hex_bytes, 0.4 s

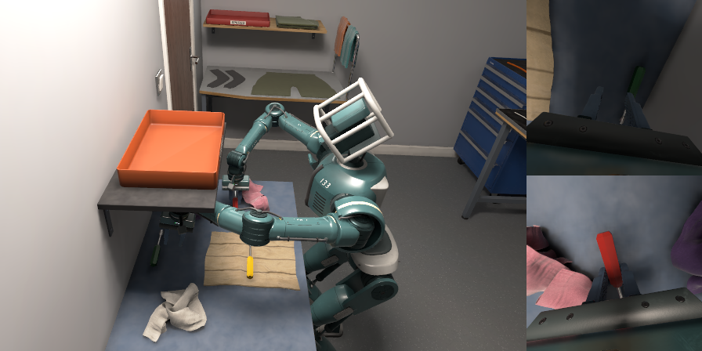R -62 1011 1291, 0 100 -1, -100 0 -6, 24. L -258 950 973, -21 98 -2, -98 -21 -6, 39. Base. Camera 1028, 3 56 83, 100 -6 0

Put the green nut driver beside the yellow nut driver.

800800800800800800FFF792A2F9CD7D4818801A4E800800800
